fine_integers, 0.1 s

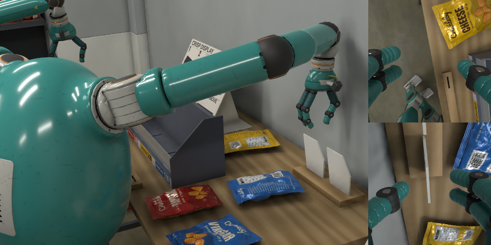R 513 -464 147, -6 4 -100, -87 49 7, 42, tips 0 -30 145, 12 29 146, -12 29 147. L 378 410 255, 24 14 -96, 73 -68 8, 60, tips 0 39 145, 12 -38 147, -12 -38 147. Base. Camera -705 -1018 672, 71 60 -36, 63 -78 -7
51310,-46388,14657,15621,-26801,-974,4212,0,-3025,14540,1151,2886,14641,-1151,2907,14687,37842,40985,25452,-28152,-12385,-4350,5954,0,3878,14545,1152,-3790,14685,-1151,-3780,14697,0,0,0

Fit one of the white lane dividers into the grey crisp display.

51461,-46104,11869,15628,-26811,-992,3299,0,-2534,14540,1151,2394,14641,-1151,2316,14687,37830,40990,25503,-28154,-12385,-4362,6007,0,3902,14547,1151,-3825,14688,-1152,-3816,14700,-15,25,-2
